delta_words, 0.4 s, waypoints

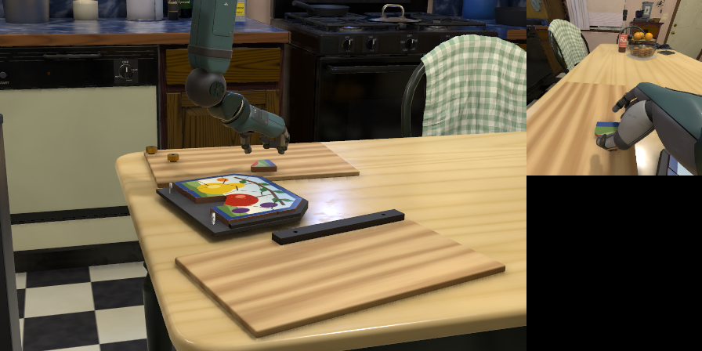R 12 395 1480, 0 79 62, 100 0 -1, 35, tips 15 12 125, 15 81 125, 6 44 74. Base. Camera 1198, 1 29 96, 100 -2 0

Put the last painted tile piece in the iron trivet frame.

R down 29 near 1 tipaway 2 cw 1 close 1t500500500i500499500m500500500 B500500500
